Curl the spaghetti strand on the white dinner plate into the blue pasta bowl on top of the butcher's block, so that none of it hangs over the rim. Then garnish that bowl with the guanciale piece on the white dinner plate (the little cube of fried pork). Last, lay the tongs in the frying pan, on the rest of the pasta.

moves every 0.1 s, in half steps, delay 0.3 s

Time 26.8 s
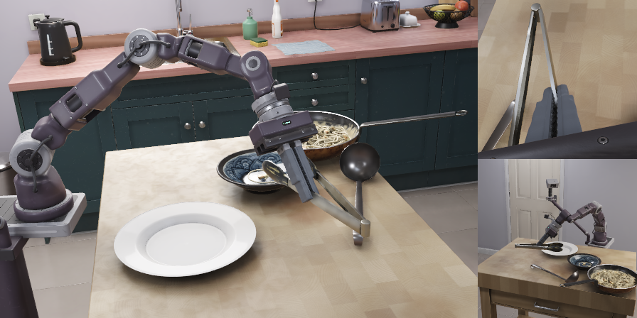C524 R526618477534577446415501447004e449562541

R522500616500462500500
R521500617499462499500
R522500618500462497500
R524500617500462497500
R524500617500462497500
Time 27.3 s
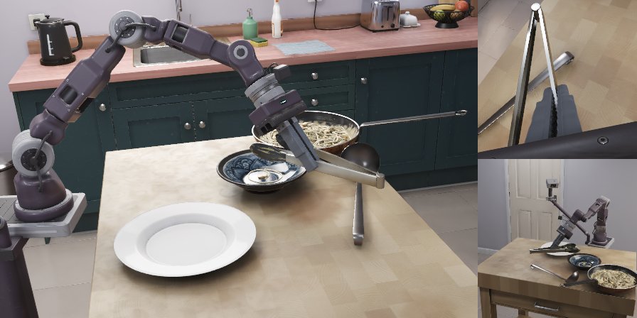C524 R532616509553576462441501419004e438553554

R523500620500462497500
R522500618500462500500
R523498620500460500500
R522500618500460497500
R524500617500462497500
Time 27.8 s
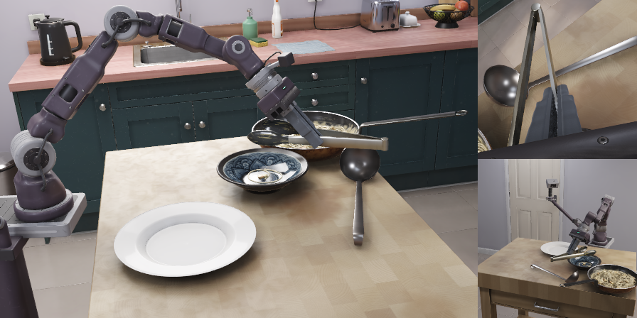C524 R539616540564574481471501404004e435552559

R524498617500462497500
R524498617500462497500
R523502620500460497500
R521508608501460499500
R520516601501460499500
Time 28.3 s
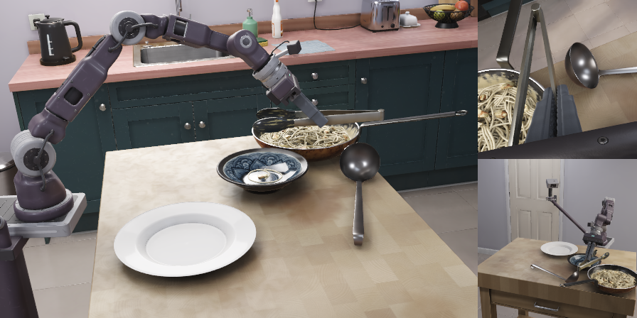C524 R545616571568573504506500400004e438556561

R519530589500464497500
R517542580500468497500
R512542554501476499500
R507536531501484499500
R504522513
